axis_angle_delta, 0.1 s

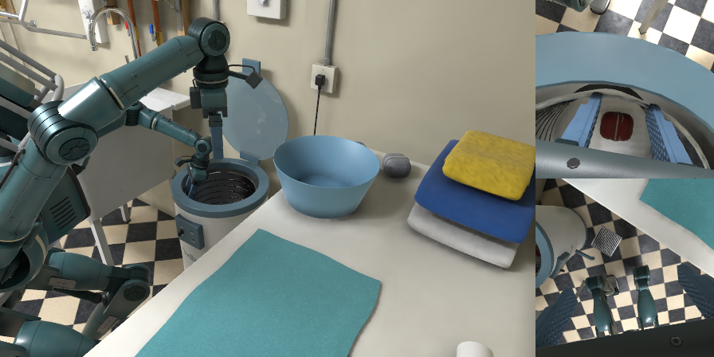R 498 -116 1080, 0 0 -100, 0 -100 0, 110. L 399 365 622, -37 -5 -93, -17 99 2, 49. Camera 472 -826 1433, 16 83 -54, 98 -18 2

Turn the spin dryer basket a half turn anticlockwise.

right position: 0.1 0.0 0.0; rotation: -0.68 0.52 -0.52 0.1
left position: 0.5 -2.2 -0.4; rotation: -0.04 -0.04 1.00 9.3; gripper: 5.0
